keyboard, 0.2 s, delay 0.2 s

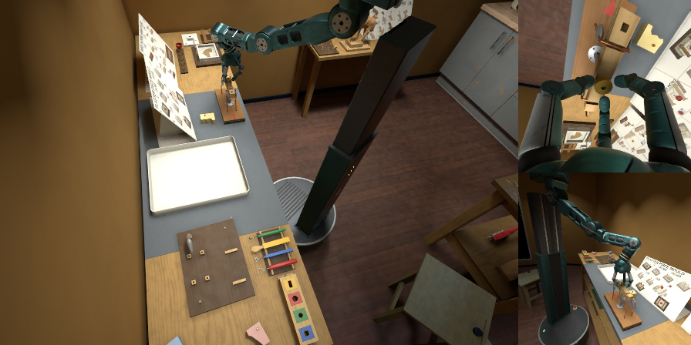R -112 862 1214, -16 99 -2, -98 -16 -11, 36, tips 0 -26 152, 22 13 152, -22 13 152. Base. Camera 1863, 5 82 57, 100 -6 0

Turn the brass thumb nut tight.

> f1 s1 i2 q24 l2
